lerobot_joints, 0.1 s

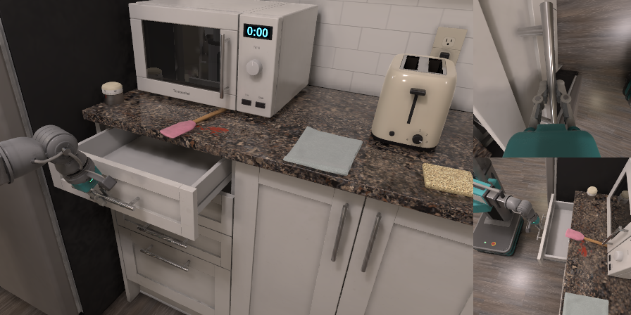R joints -77 41 35 0 -65 78, 196 619 803, 10 40 -91, 0 -91 -41, 11. Torso joints 480. Camera 785 131 1318, -38 79 -49, 89 45 3
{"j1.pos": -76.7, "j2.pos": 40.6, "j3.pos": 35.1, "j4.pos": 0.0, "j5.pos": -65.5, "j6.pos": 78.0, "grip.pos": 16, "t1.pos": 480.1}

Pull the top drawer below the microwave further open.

{"j1.pos": -76.2, "j2.pos": 28.9, "j3.pos": 23.5, "j4.pos": 0.1, "j5.pos": -65.9, "j6.pos": 77.6, "grip.pos": 0, "t1.pos": 479.8}
